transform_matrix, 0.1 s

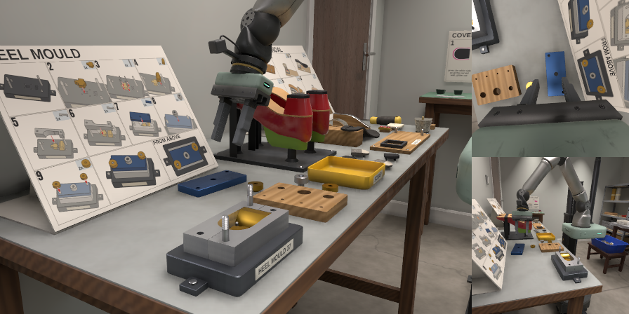R 234 -490 896, 41 -8 -91, -17 -99 0, 46. Camera 919 -36 1060, -82 -52 -24, -54 84 -1
matrix: 0.894 -0.172 0.414 0.234 -0.154 -0.985 -0.076 -0.490 0.421 0.005 -0.907 0.896; gripper: 0.046

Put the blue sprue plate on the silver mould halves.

matrix: 0.884 -0.180 0.430 0.229 -0.161 -0.984 -0.081 -0.504 0.438 0.002 -0.899 0.872
